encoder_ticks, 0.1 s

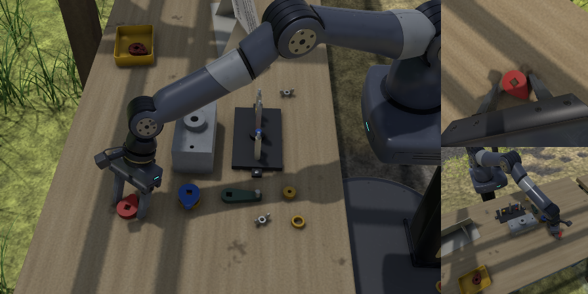R joints -22 79 31 15 52 138, 721 312 16, 22 31 -93, 82 -57 1, 62. Torso joints 564. Base. Camera 471 964 958, 5 -66 -75, -100 -6 -1
1802,2946,2404,2222,2637,3623,62,564,0,0,2048

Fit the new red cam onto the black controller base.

1802,2946,2404,2222,2637,3623,22,564,0,0,2048
